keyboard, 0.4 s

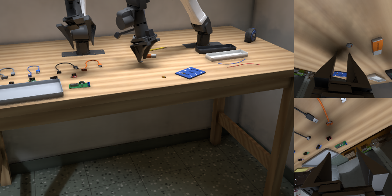R -249 381 1273, 19 83 -52, 98 -22 1, 75. L -24 472 1383, 26 96 -13, 63 -7 77, 32. Camera 499, 0 43 90, 100 0 0

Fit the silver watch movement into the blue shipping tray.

L> d3 f6 w22 e2 j1
